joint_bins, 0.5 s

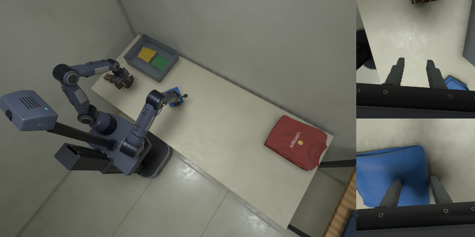R joints -7 64 -15 87 9 22 28, 550 -147 26, 14 18 -97, -59 -78 -23, 52. L joints -42 31 -48 110 3 48 76, 424 211 241, 0 0 -100, 99 -17 0, 40. Torso joints 589. Base. Camera 180 -630 1341, 18 28 -94, 56 -82 -13

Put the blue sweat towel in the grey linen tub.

129 130 128 127 128 127 128 121 128 128 128 128 128 128 128 92 128 128 128 128
